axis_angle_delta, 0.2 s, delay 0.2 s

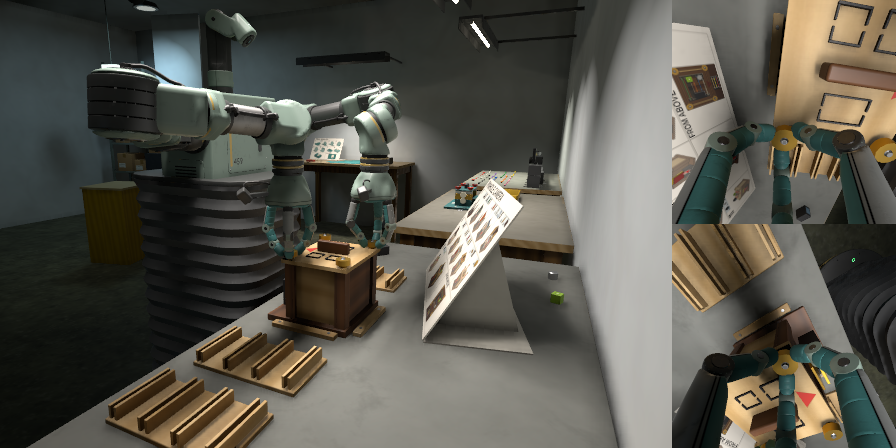R 378 -238 154, 0 0 -100, -50 87 0, 19, tips 0 -15 144, 16 7 145, -16 13 146. L 495 -92 153, 0 0 -100, -79 -61 0, 19, tips 0 17 146, 13 -11 146, -14 -12 146. Base. Camera 809 -923 387, -42 88 -22, 90 44 1

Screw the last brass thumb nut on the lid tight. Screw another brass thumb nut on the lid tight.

right position: 0.1 0.0 0.1; rotation: -0.13 -0.24 -0.96 0.8; gripper: 1.3; thumb: 0.0 -0.1 0.0; index: 0.1 0.1 0.0; middle: -0.1 0.0 0.0
left position: -0.1 0.0 0.1; rotation: 0.07 0.10 -0.99 0.2; gripper: 1.2; thumb: 0.0 0.1 0.0; index: 0.1 0.0 0.0; middle: -0.1 0.0 0.0
base: 0.0 0.0 0.0
